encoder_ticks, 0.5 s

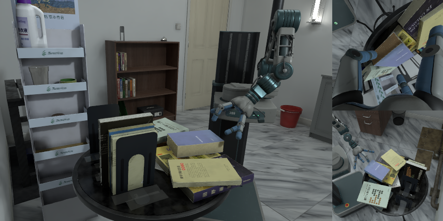R joints -103 105 25 144 42 -6 59, 311 -68 127, 23 -67 -71, 37 -61 70, 81, tips 0 -50 158, 124 0 138, 0 50 158, -124 0 138. Torso joints 535. Camera 1321 -129 508, -93 -18 -31, -20 98 3
872,3240,2333,3683,2522,1977,2717,81,0,-50,158,124,0,138,0,50,158,-124,0,138,535

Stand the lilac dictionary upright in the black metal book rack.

867,3265,2387,3671,2522,1907,2739,85,0,-52,158,124,0,137,0,52,158,-124,0,137,536
